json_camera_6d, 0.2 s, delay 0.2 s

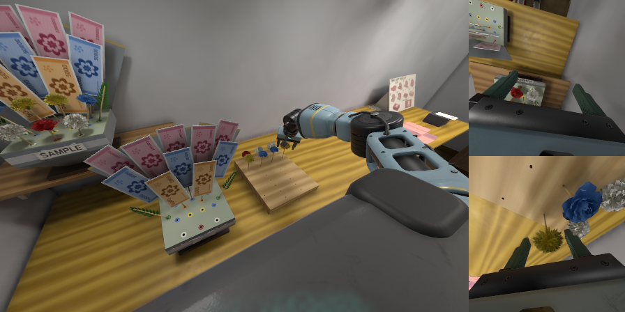R 278 -55 846, 11 49 86, -95 -20 23, 68. L -535 -73 202, 0 75 66, -90 28 -33, 110. Base. Head -26 41. Camera 650, 0 -75 -66
{"right": {"position": [0.278, -0.055, 0.846], "rotation": [-0.291, 0.847, -0.444, -0.951, -0.204, 0.234], "gripper": 0.068}, "left": {"position": [-0.535, -0.073, 0.202], "rotation": [0.427, 0.595, -0.681, -0.904, 0.278, -0.325], "gripper": 0.110}, "base": [0.000, 0.000, 0.000], "head": [-0.449, 0.720]}

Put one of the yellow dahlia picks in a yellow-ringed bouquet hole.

{"right": {"position": [0.279, -0.055, 0.847], "rotation": [-0.291, 0.847, -0.444, -0.951, -0.203, 0.235], "gripper": 0.058}, "left": {"position": [-0.535, -0.073, 0.203], "rotation": [0.427, 0.595, -0.681, -0.904, 0.278, -0.325], "gripper": 0.110}, "base": [0.000, 0.000, 0.000], "head": [-0.448, 0.720]}
